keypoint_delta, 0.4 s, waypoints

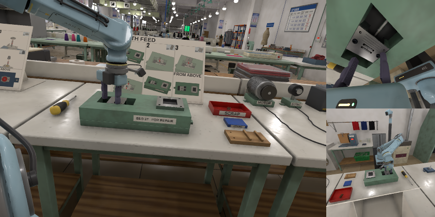R -133 223 621, -1 100 0, 80 0 -60, 54. Base. Camera 298, 3 36 93, 100 -8 0

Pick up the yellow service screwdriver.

R497483497504499504506499507 B500500500
